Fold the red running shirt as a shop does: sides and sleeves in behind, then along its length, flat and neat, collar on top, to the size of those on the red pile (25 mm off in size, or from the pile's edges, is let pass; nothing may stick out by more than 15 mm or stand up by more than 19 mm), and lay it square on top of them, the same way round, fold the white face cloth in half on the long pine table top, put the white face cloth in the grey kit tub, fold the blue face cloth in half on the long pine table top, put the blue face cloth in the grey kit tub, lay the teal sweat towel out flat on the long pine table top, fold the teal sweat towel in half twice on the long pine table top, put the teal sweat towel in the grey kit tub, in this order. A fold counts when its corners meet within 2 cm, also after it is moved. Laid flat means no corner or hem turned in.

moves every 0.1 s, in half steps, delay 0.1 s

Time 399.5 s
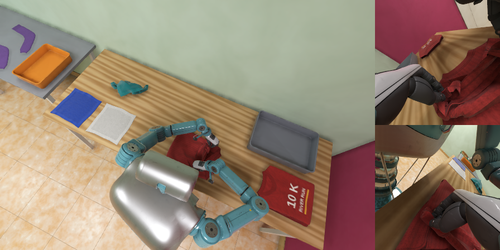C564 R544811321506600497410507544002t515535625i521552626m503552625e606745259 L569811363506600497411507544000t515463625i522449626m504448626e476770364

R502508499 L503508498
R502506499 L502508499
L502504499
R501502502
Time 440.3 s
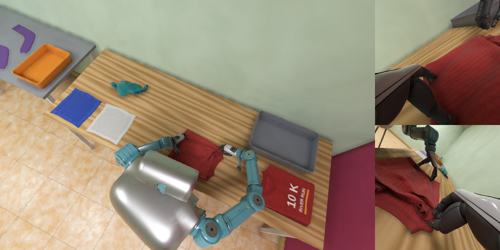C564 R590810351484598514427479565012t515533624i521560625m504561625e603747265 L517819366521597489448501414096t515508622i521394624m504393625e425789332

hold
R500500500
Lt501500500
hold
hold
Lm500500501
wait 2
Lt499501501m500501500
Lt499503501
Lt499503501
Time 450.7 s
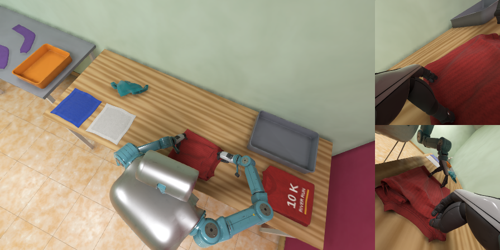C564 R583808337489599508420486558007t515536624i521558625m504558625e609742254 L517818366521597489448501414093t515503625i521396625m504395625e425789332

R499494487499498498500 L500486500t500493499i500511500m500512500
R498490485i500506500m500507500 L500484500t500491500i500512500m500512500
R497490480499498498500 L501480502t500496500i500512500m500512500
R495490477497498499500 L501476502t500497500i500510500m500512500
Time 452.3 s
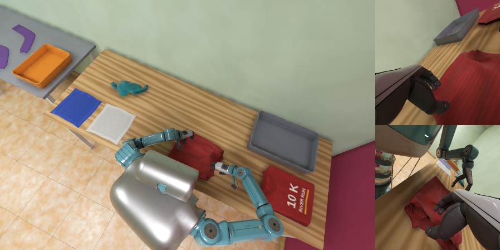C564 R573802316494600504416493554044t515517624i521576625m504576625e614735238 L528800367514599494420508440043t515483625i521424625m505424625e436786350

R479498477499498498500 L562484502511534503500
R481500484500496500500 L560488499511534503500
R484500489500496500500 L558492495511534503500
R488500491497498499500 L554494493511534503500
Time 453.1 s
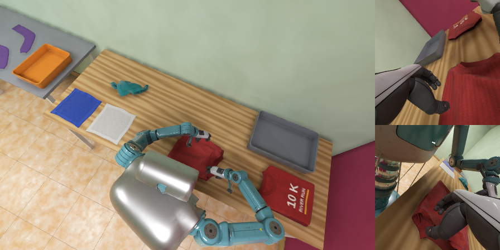C564 R566802310496600502415495552044t515517624i521576625m504576625e614734235 L552796366509600501402509485043t515483625i521424625m505424625e458779361

R492500502 L546502486500528500500
R490502503 L546502486500528500500
R490502503 L546504486501526502500
R489502502 L547506485501526502500
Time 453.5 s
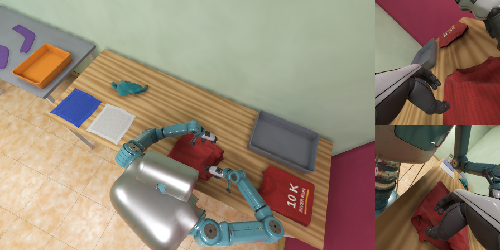C564 R564802311496600502415495552044t515517624i521576625m504576625e614734236 L561797363508600500400508505043t515483625i521424625m505424625e466776363

R490500503 L546508484500526500500
R490502503 L545508482500526500500
R491502505 L543508483500526500500
R493502504 L541510482501524502500
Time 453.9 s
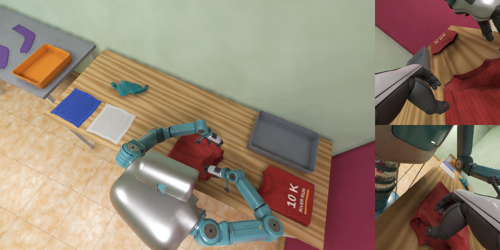C564 R562802312496600502415495552044t515517624i521576625m504576625e614735238 L571798360507600499403507524043t515483625i521424625m505424625e477771362

R493502504 L536510485500520500500
R492502502 L531510486500516500500
R494502501 L525510487500514500500
R497502502 L522508489500514500500
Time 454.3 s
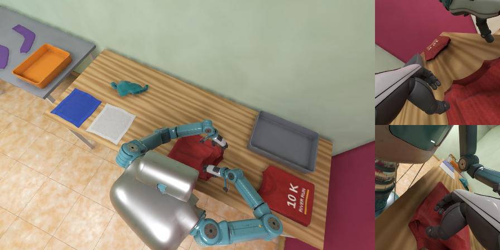C564 R561803312496600502415495552044t515517624i521576625m504576625e613735239 L579800357506600498408507539043t515483625i521424625m505424625e485768361

R497502502 L518508491500510500500
R497500502 L514506492500508500500
L509504495
R498500501 L505502497500502500500
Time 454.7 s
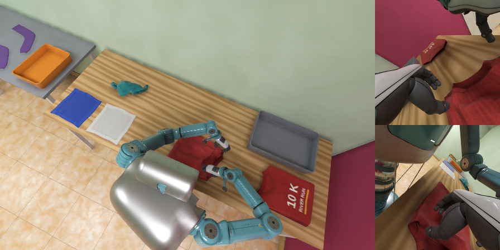C564 R560803313496600502415495552044t515517624i521576625m504576625e613735240 L583802354506600497411507546043t515483625i521424625m505424625e490765359

Re500494504 L503502498500502500500
L502500499
hold
hold
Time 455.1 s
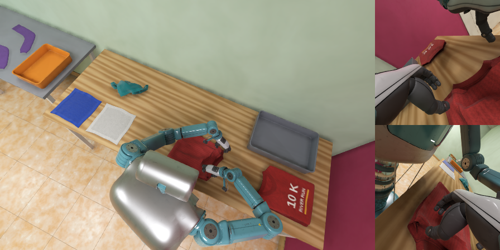C564 R560803313496600502415495552044t515517624i521576625m504576625e613735240 L584802354506600497412506547043t515483625i521424625m505424625e491764358

R500502500t500501500 L500502500501500502500t500499500
R500506500501500502500t500505500i500497500m500499500 L500508500502500503500i500501500
R500514500t500501500i500499500 L502514499503502505500
R502518499502500503500 L503518498504502507500
R502524499502500503500 L506522499505504509500
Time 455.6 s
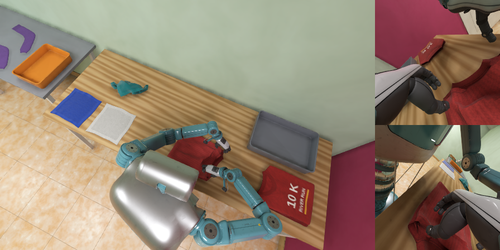C564 R560804313495600503415494552040t515520624i521575625m504576625e613736240 L583803354504600498412505548042t515482625i521425625m505424625e492764358

R502528499504500502500 L508528498506504510500e525480494
R500528500505500504500 L507528496507504512500e525476494
R500526500503500505500 L503526498507504512500e524478493
R503526501 L503524498505504509500e521484492
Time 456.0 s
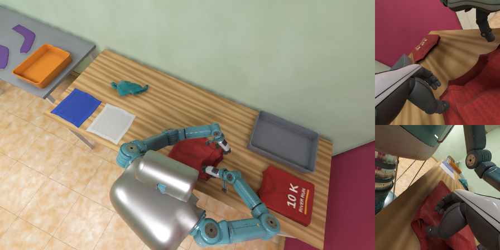C564 R560809313493600505415491552041t515519624i521575625m504575625e612739239 L585808354497600502414497550042t516482625i521425625m505424625e497760356

R500524500501500502500 L502524499504502507500e515488493
R500524500501500502500 L500524500e510492497
R500522500 L500522500e505496497
R500522500 L500522500e503500498
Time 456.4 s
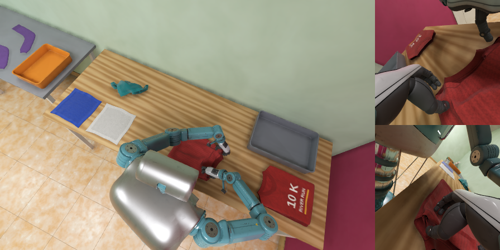C564 R560815313490599506415488551041t515519624i521575625m504575625e611742239 L585814354491599506415489552042t516482625i521425625m505424625e500758355

R500520500 L500522500e503500498
R500518500 L500518500e503498498
R500514500 L500512500e503496501
R500510500 L500508500e501496502
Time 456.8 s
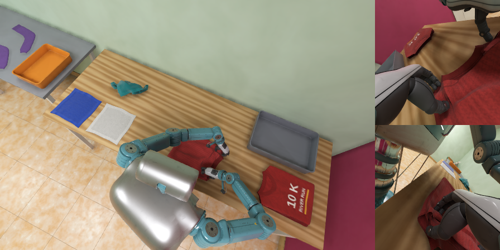C564 R560819313490599506415488551041t515519624i521575625m504575625e611745240 L585819354491599506415489552042t516482625i521425625m505424625e501757354

L499506503e502498503
hold
Ri500501500 Lt499499500
Rm500500501 L500502500
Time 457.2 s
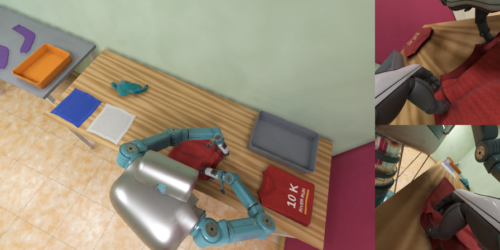C564 R560820313490599506415488551041t515519624i521575625m504575625e610745240 L585820354491599506415489552042t515482625i521425625m505424625e501756355

Rt500500501
hold
Rt500505500i500495500m500495500 L500502500501500502500t500495500i500504500m500505500
Rt500506500 L500502500503500505500
R500504500i500495500m500494500 L501502502504500507500t500495500i500504500m500505500
R498504501t500505500i500495500m500495500 L499502503t500495500i500504500m500505500e507488503
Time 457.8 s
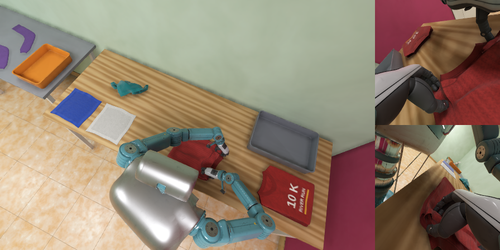C564 R560820313490599507415488551034t515523625i521571625m504572625e610745240 L584820354488599507415486551035t515479625i521428625m505429625e502756354

R497504502t500505500i500495500m500494500 L497502502t500495500i500504500m499505500e497492511
R497506502t500505500i500495500m500494500 L495502503t500494500i500504500m499505500e494496513
R497506502t500505500i500494500m500494500 L495502503t500494500i500504500m500505500e495498510
R497506502t500505500i500494500m500494500 L495504503t500494499i500504500m500505500e495498510
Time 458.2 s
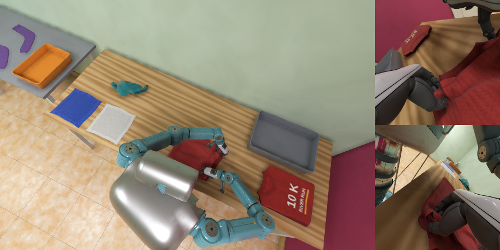C564 R559820314490599507415488551024t515527625i521566626m504566626e610746241 L584820354487599508416485551026t515475625i521433625m504434625e502754356

R497506502t500506500i500494500m500494500 L495504503t500493499i500505500m500505500e494498509
R497506502t500507499i500494499m500494499 L495504503i500505500m500506500e494498509
R497508502t500507499i500493499m500494499 L496504505i500505500m500506500e495498510
R497508502t500507499m500494499 L494504506t500495500i500506500m500506500e495498510
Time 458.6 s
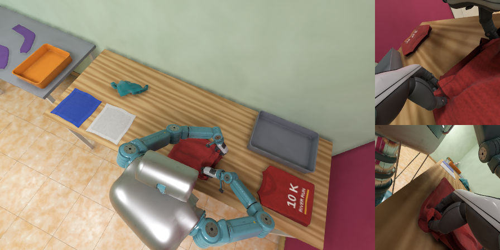C564 R557820315490599507415488551014t515532625i521561626m504561626e610746242 L583820355488599508415485551017t515471625i521437626m504440626e501753358

R496508500i500495500m500495500 L493506504t500495500i500506500m500507499e494498509
R496508500t500507498i500496499m500498499 L493506504t500494500i500506500m500507499
R496508500t501519494i499489496m500495498 L493506504t500493499i500507499m500507499
R497508502t503529488i499483492m500492496 L492508507t500498499i500507499m500507499
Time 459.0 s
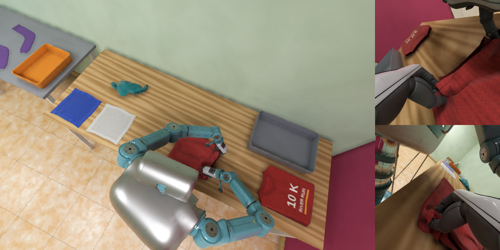C564 R556820315490599507415488551009t515533625i521557625m504557625e610746243 L582819355488599508415485551009t515468625i521443626m504445626e500752359

R497508502t503531487i499482492m500491496 L492508507i500507499m501502499
Li500507499
Li500507498
Ri495487494m501492497 Lt501486497i499508497m500507498
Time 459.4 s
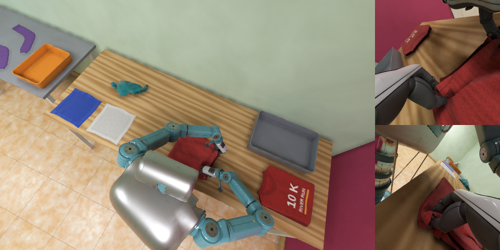C564 R556820316490599507415488552001t515537624i525551624m504556624e610746243 L581820356488599508415485551008t515470625i521448626m504446626e499753360

Lt502476492i499514494m500510496
Lt503468487i498518491m501512494
Ri496486494 Lt503468487i498519491m501512494
hold
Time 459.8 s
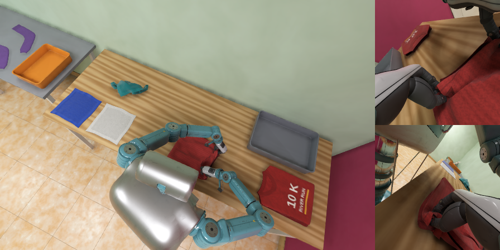C564 R556820316490599507415488551002t514537624i523552624m504556624e610746243 L581820356488599508415485551003t516467625i522449626m505449626e499753360

hold
Rt505529487i497486493m500491497 Li499521490m500512494
Lt503469487
R499506498 L498504501
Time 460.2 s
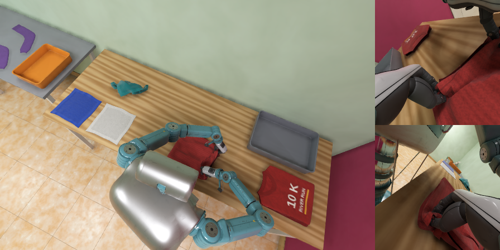C564 R556820315490599507415488551001t514537624i523551624m504555624e610746243 L581820356488599508415485551003t515467625i520448626m502450626e499753360

R499502498t504530486i496486493 L497500502499500498500i498522490m503512494
R497492499496500498500 L497492502498500497500t504468487
R498480501497500495500t505530487 L495482503494500494500
R497472502496500493500i501485493 L496472505495500491500
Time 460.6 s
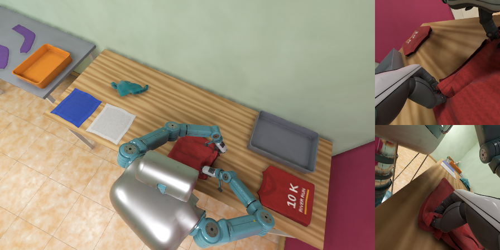C564 R556818315491599505415490552001t512537624i518552624m503555625e610745244 L581818356489599507415487552002t516467625i522449626m502451626e498753362

R496470500496500493500 L497468502495500491500t503466486m503512493
R497468502496500493500i500484493 L498466501495500491500i496522489
R497468502497500495500i497485493m502491496 L497468502496500493500m502513493
R497468502497500495500t504531486e506472510 L497468502496500493500t502467486
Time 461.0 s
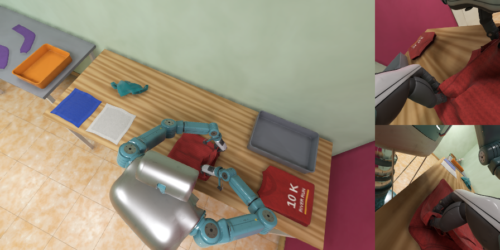C564 R555813316495600503415494552001t514537625i523551624m503555625e611741245 L580812356494600504415493552002t517467625i522449626m507450626e493753366

R498468501497500495500 L497468502495500491500
R498474501495498496500i501484493 L498472501495500491500
R498482501 L498482501
R498490501499500498500 L500490500497500499500
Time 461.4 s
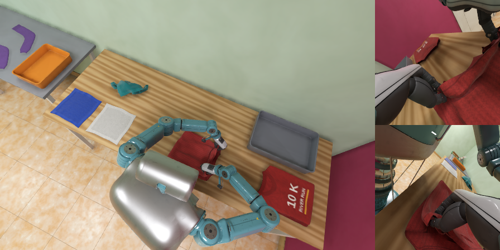C564 R555806316499600500414499551001t512537624i517552624m505555625e612736247 L580805356501600500415500552002t516467625i522449626m502451626e490752369

hold
hold
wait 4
R502504499 L500504500
R502510499 L502508499
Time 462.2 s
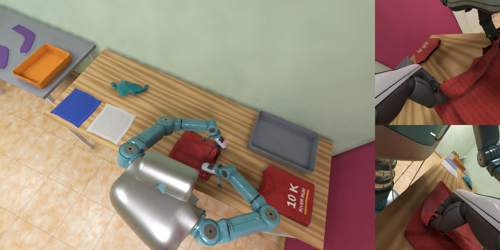C564 R555805316500600500414500552001t512537624i517552624m505555625e612735248 L580805356500600499415501552002t516467625i522449626m502451626e489752370

R503518498501500502500 L503512498
R505524497502500503500 L503516498
R507528496503500505500 L503518498
R505526497503500505500 L503520498
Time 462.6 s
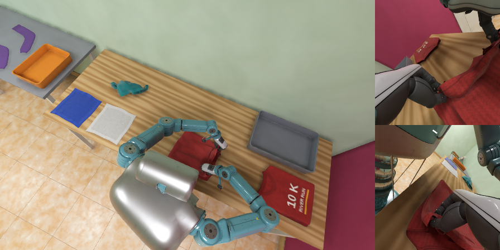C564 R555808316499600501414499552001t512537624i517552624m505555625e612737247 L580806356500600499415501552002t516467625i522449626m502451626e490753369

R505526497503500505500 L503520498
R506526499 L503518498
R503520498502500503500 L504514500
R502514499 L502508499
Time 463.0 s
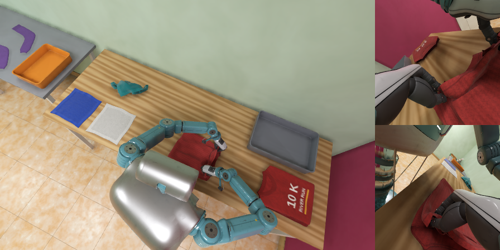C564 R556814315495600503415495552001t512537624i517552624m505555625e611741245 L581811356500600499415501552002t516467625i522449626m502451626e491754367

L500504500
L500502500
hold
hold
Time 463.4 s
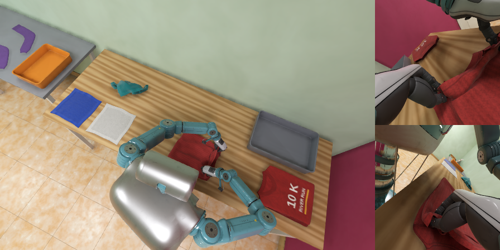C564 R557816315494600504415493552001t512537624i517552624m505555625e611742244 L581812356501600499415501552002t516467625i522449626m502451626e492755366

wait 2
R503500498t507530487
R505498497501500502500t506521492i503491496m499497498
R505498497t504499498i503509500m499511500
R505500497501500502500t503482500i502520501m499517500
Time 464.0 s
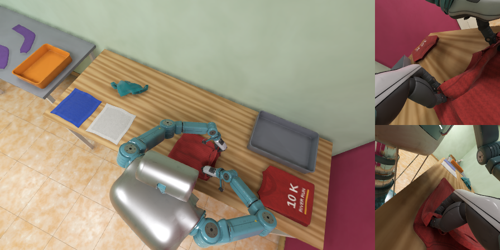C564 R557816315494600504415493551002t512537625i518552624m505555625e611742243 L581812356500600499415501552002t516467625i522449626m502451626e492755366

R505500497t502477500i501524501m500522500
R505498497501500502500t501479500i501520500m500515500
R505498497t500491500i501509500m500507500
R505498497t500498500
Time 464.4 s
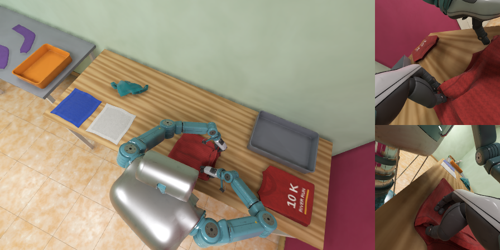C564 R558815314492600505415491551047t515515624i521578625m504578625e611742242 L581812356500600499415501552002t516467625i522449626m502451626e492755366

R505498497501500502500
R505498497
R507500496
R506498499
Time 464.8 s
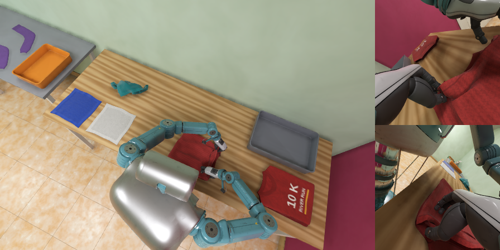C564 R559815313492600505415490551048t515515624i521579625m504578625e611742240 L581812356500600499415501552002t516467625i522449626m502451626e492755366

R505498497501500502500
R505498497
R507500496501500502500
R505500497
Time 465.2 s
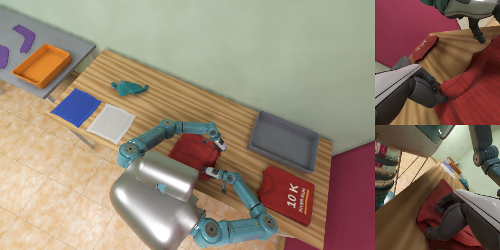C564 R561815313491599506415489551048t515515624i521579625m504578625e611742239 L581812356500600499415501552002t516467625i522449626m502451626e492755366

R505498497501500502500
R505498497
hold
hold
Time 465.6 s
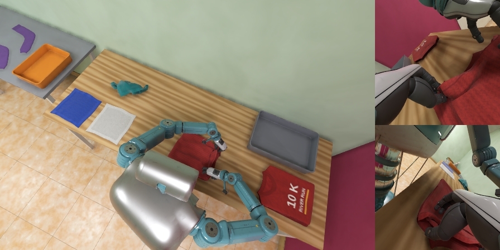C564 R562814312490599506415488551048t515515624i521579625m504578625e611742237 L581812356500600499415501552002t516467625i522449626m502451626e492755366

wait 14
R500504500
R500508500
R499514503500498500500
R499516503501496502500
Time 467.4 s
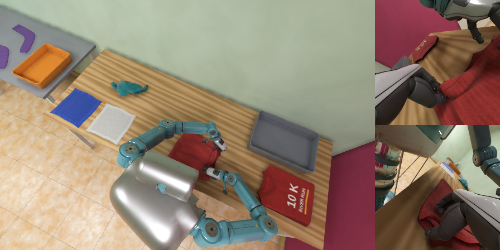C564 R562816312490599506415488551048t515515624i521579625m504578625e611743237 L581812356500600499415501552002t516467625i522449626m502451626e492755366

R499518503501496502500e497506511
R500520500
R500516500500498500500
R500512500
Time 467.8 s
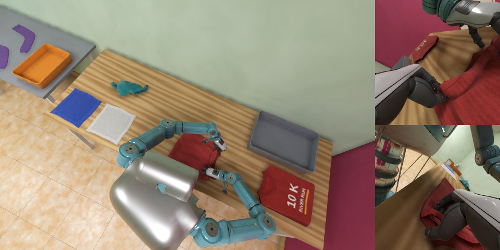C564 R562819312489599507414487549048t515515624i521579625m504578625e611744239 L581812356500600499415501552002t516467625i522449626m502451626e492755366

hold
R500504500
hold
Ri500499500
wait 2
R498504501t500503500i500497500m500498500
R497504502501500502500t500505500i500495500m500496500
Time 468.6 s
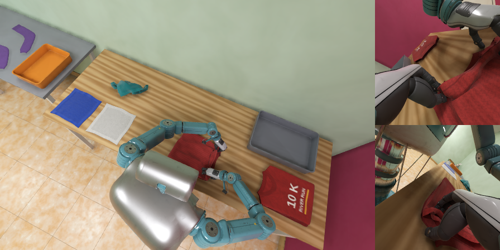C564 R562820312489599506414487549048t515515624i521578625m504578625e610745240 L581812356500600499415501552002t516467625i522449626m502451626e492755366

R495504503502500503500i500495500m500496500
R495506503502500503500t500505500i500495500m500496500
R495506503502500503500i500495500m500496500
R494506501503500505500t500504500i500495500m500496500
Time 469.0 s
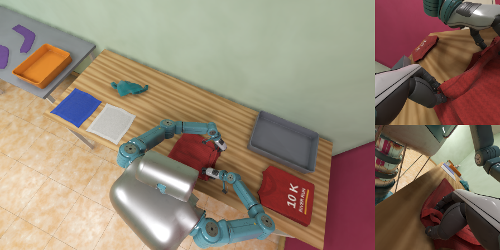C564 R561820313487599507414485548041t515518624i521574625m504574625e610746240 L581812356500600499415501552002t516467625i522449626m502451626e492755366

R494506501504500507500t500504500i500495500m500496500
R494508501504500507500t500505500i500494500m500496501
R494508501502500508500i500494500m500496501
R492510502502500508500t500505500i500494500m500495500
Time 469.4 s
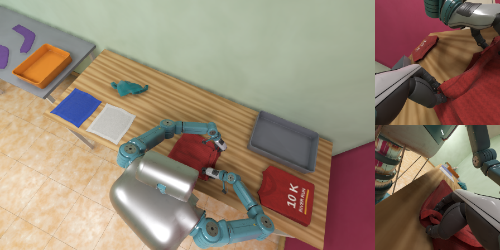C564 R560820314484598510414481548033t515520624i521567626m504568625e610747239 L581812356500600500415501552002t516467625i522449626m502451626e492755366

R492510502504500507500t500505500i500494500m500494500
R492510502504500507500t500505500i500493500m500495500
R494512501505500509500t500505500i500493500m500495500
R492512502506500510500t500505500i500493499m500494500
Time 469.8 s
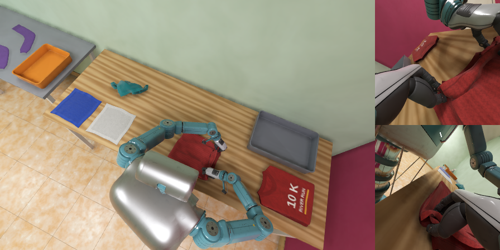C564 R559820314480597512415476548023t515523624i521560626m504562626e609749238 L581812356500600500415501552002t516467625i522449626m502451626e492755366

R494514501505500509500t500505500i500492499m500494500
R491514501503500510500t500505500i500493499m500494499
R491514501505498511500t499505500i500493499m500494499
R491516501505498511500t500505500i499493498m500494499
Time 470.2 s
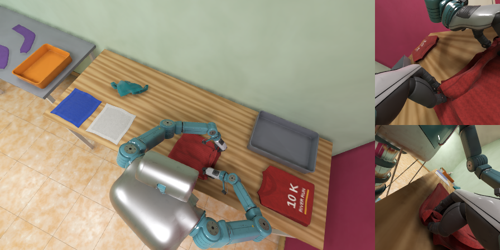C564 R558820315474595515417470547012t515528624i522554626m504556626e608752237 L581812356500600500415501552002t516467625i522449626m502451626e492755366

Rt500500501m500494499
Rt500499500i499498499m500494499
Ri500499500m500494499
Rt501511498i499493498m500496498
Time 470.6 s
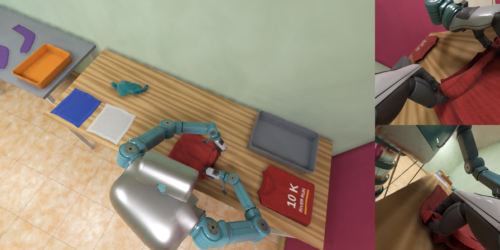C564 R557819315470594516418466546008t515529624i521552626m504553626e607754236 L581812356501600500415501552002t516467625i522449626m502451626e492755366

Rt502522494i499486494m501493496
Rt503531489i498481491m501490494
Ri497481490m501489494
R498514497t503529489i497481491
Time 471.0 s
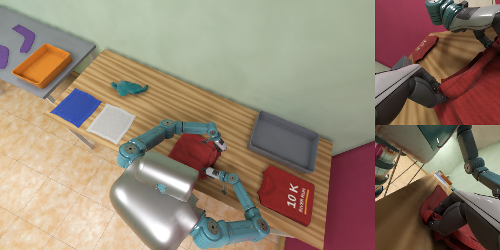C564 R557820316470594517418466545004t515532624i522550625m504552625e607754236 L581812356500600499415501552002t516467625i522449626m502451626e492755366

hold
Rm501489495
Rt504529488i498480490m501488494
R499510498499500498500i498479490 L500498500
R496504498498500497500 L500496500
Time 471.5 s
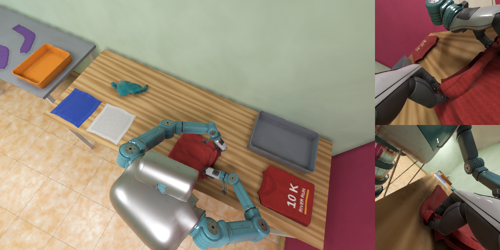C564 R557820316470594517418465545003t514532624i521550625m505552626e607754236 L581812356501600500415501552002t516467625i522449626m502451626e492755366

R496492498494500494500 L499492503
R495482499492502491500t504530488 L499486503
R496474500493502488500m499488494 L498484501
R496468500494500490500e516462514 L497484499
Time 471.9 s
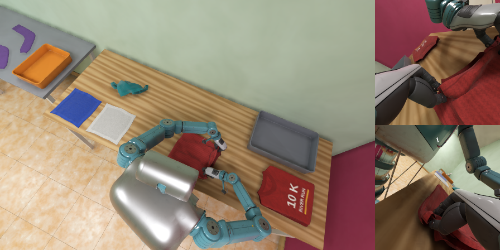C564 R557818315474596514417470547003t514532624i521548625m506551625e608751237 L581810356500600499415501552002t516467625i522449626m502451626e491754367

R497466502494500490500t504531487m500488494 L497486502
R497468502494500490500m501488494 L497486502
R496468500494502490500 L498484501
R496470500494502490500 L498486501
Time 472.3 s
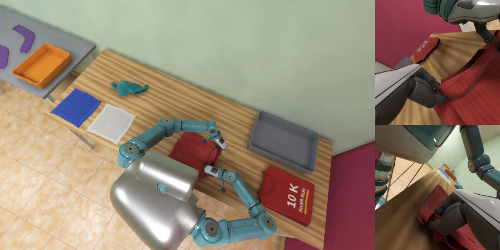C564 R556811316482598510415479548002t514532624i521548625m506551626e611744240 L580807356501600500415501552002t516467625i522449626m502451626e490753368

R498476501496500493500i497480490 L498490501
R498486501497500495500t504532487m501488494 L500494500
R498494501 L500496500
Rm502488494
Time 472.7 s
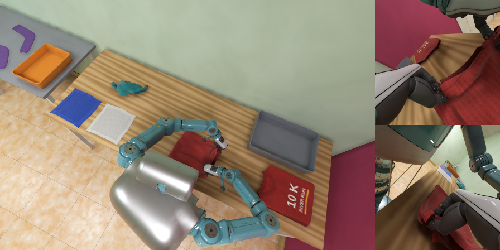C564 R556806316488599507414486550002t514532624i521548625m503550626e612739242 L580805356500600499415501552002t516467625i522449626m502451626e490752369

R500500500t505533487
Rm503488494
hold
hold
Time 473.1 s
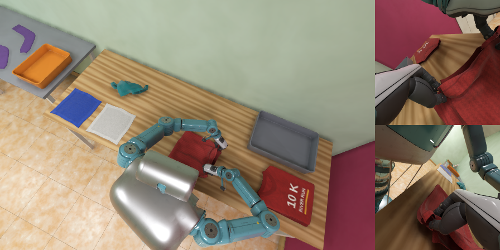C564 R556806316488599507414486550002t514532625i521548625m504550626e612738242 L580805356500600499415501552002t516467625i522449626m502451626e490752369

hold
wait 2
R500498500
R500496500 L500498500
R498494501 L498494501
